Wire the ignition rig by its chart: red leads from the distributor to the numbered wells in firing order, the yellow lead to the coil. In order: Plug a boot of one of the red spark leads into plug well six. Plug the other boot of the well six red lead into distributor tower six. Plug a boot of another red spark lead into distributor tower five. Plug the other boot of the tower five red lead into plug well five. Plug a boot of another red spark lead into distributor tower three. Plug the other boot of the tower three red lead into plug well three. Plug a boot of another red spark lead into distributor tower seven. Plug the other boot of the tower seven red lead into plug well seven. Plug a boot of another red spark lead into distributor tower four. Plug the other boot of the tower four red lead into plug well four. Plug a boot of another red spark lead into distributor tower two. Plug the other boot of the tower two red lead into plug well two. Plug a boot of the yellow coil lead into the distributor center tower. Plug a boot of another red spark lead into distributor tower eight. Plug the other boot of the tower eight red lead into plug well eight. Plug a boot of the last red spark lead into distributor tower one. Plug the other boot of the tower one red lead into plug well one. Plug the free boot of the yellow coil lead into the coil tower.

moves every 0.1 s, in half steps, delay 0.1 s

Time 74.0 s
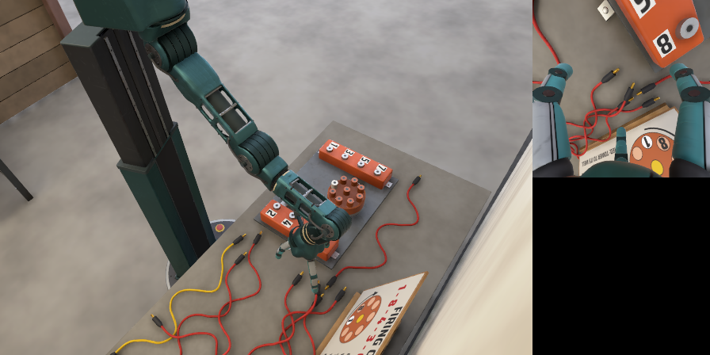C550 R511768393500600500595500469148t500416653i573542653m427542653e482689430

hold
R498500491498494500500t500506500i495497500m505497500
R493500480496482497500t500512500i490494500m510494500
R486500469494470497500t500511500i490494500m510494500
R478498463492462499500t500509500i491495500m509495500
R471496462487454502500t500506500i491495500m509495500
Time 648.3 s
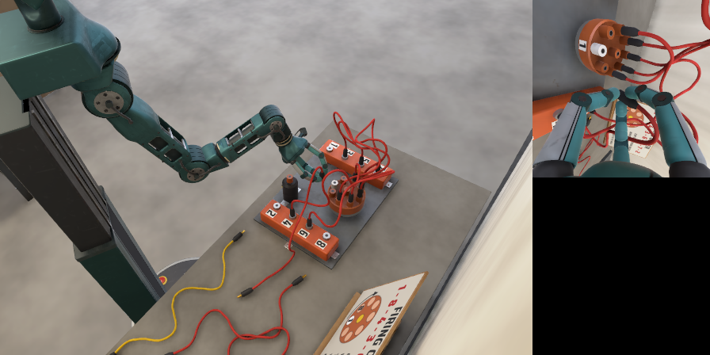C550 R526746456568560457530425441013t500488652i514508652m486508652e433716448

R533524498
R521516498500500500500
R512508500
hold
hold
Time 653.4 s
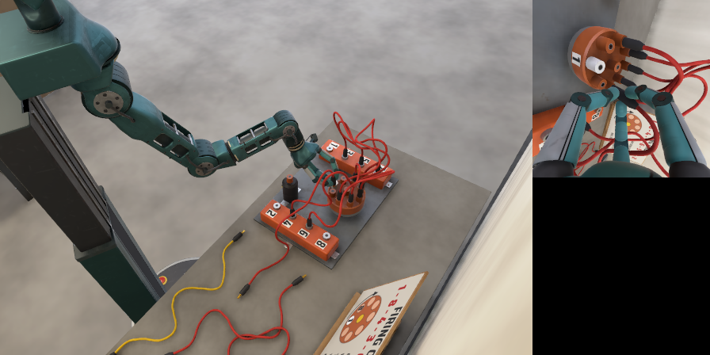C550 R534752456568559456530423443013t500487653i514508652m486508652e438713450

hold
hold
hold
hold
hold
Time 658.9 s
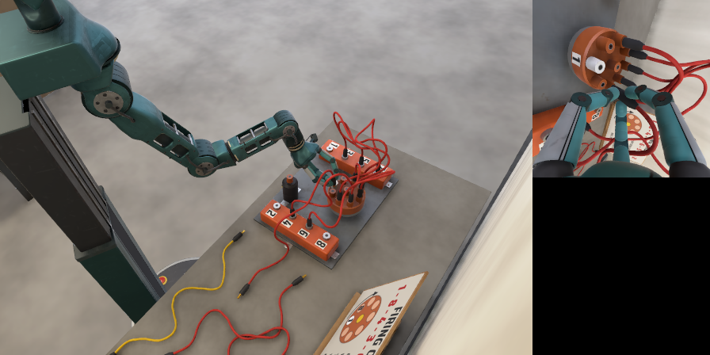C550 R534752456568559456530423443013t500487653i513508652m486508652e438713450

hold
hold
hold
R500506498497496506500
R500512498494492509500
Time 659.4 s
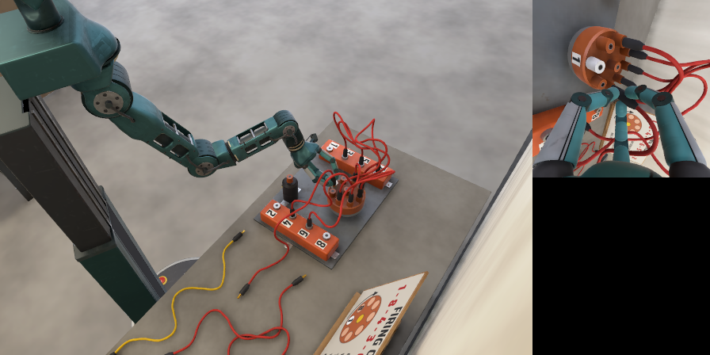C550 R534752456568559456530423443013t500487653i513508652m486508652e438713450

R500516498492490511500
R500516498492492511500
R500512500495494507500
R500510500
R498510500
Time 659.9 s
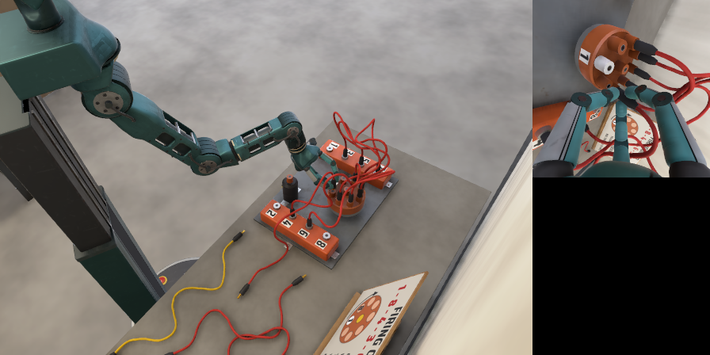C550 R534756456566562457540423450013t500487653i513508652m486508652e441711450

R498510500
R500510500
R500510500502500502500
R500508500503502505500
R500508500505502507500
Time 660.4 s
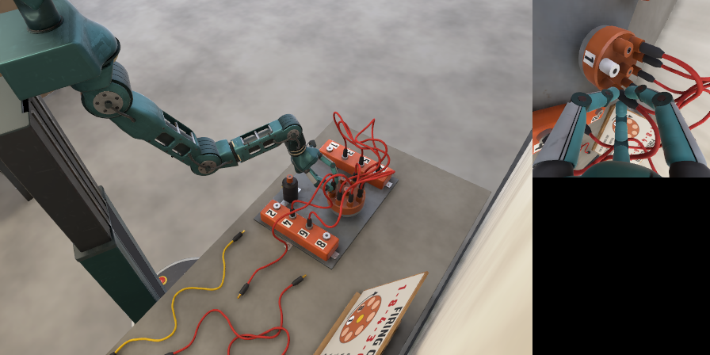C550 R534758456566562458541423450013t500488653i514508652m486508652e441711450

R502510498507500507500
R502510498505500507500
R500510500503500505500
hold
hold
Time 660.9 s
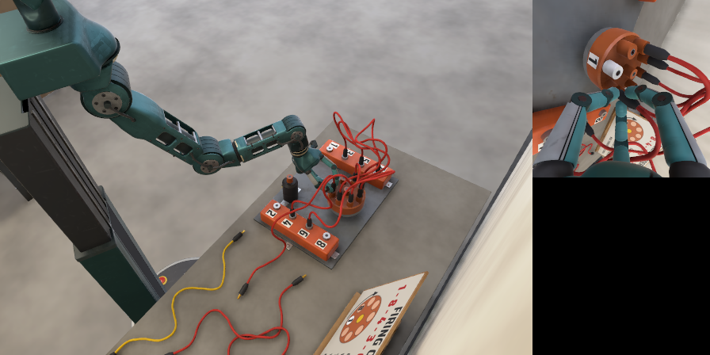C550 R534760456562567460544427447013t500488653i514508652m486508652e443710450

hold
hold
Ri491495496m508495496
R500502500i497498499m503498499
R500496498495496505500t500499500i501500500m499500500
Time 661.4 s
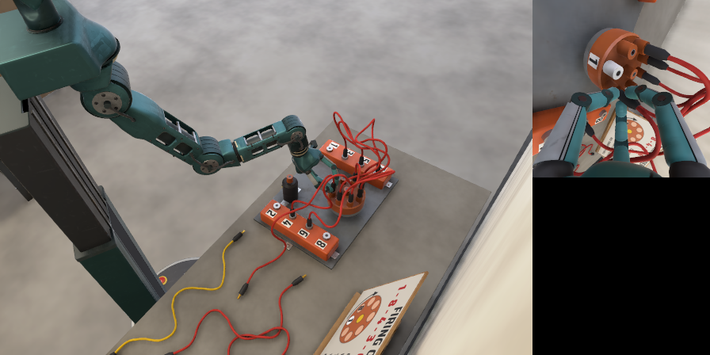C550 R534760456562567460544427447013t500488653i514508652m486508652e443710450

R501490496490490508500t500498500m499501500
R505484497488486508500t500497500i501501499m498501499
R505480497488486508500t500497500i502501500m498501500
R503478496488488508500t500493500i505503500m496503500
R502482498490490508500t500494500i504502500m496503500
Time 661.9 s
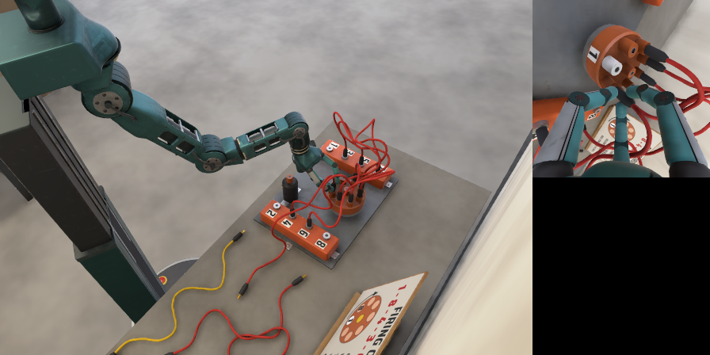C550 R534757455562568460553427457019t500484653i516509652m484509652e445709450

R502490498493492505500t500495500i501501500m498501500
Rt500499500m501500500
R500500500500500500500
hold
hold
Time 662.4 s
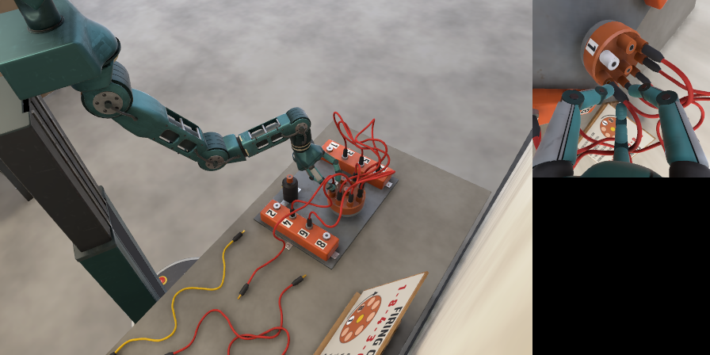C550 R535755455562568460557427464026t500479653i518511653m482511653e447708451

hold
hold
Ri491495500m509495500
Ri481489489m519489489
Ri481489489m519489489
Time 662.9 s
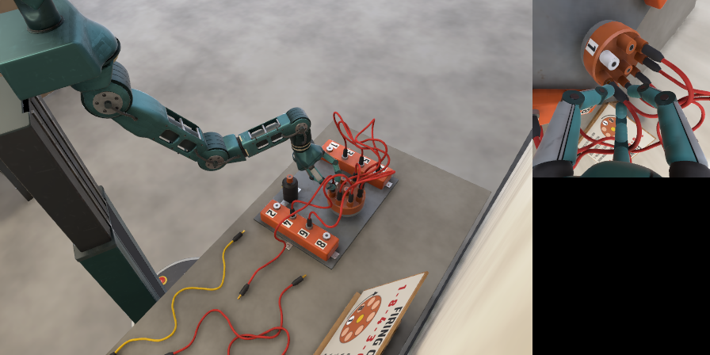C550 R535755455561568460557427463020t500479653i514508653m486508653e447708451

Ri482489488m518489488
Ri482490487m518490487
hold
hold
hold
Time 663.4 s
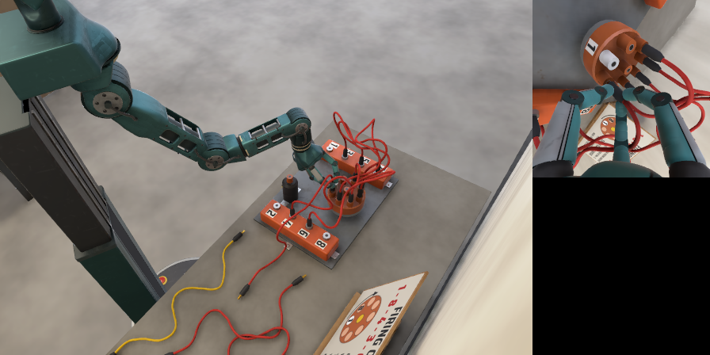C550 R535755455561568460557427463014t500478653i510506650m489506650e447708451

hold
hold
hold
R502504498
R507510495
